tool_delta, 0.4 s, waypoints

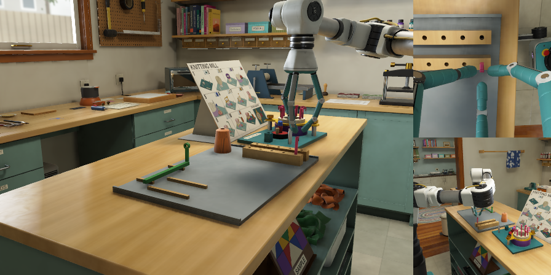R 239 203 977, 0 100 0, 46 0 -89, 18, tips 0 -15 200, 13 8 199, -13 8 200. Camera 311, 0 23 97, 100 1 0

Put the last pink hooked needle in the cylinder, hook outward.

R500500533499500499499t500500500i500499500m500500500
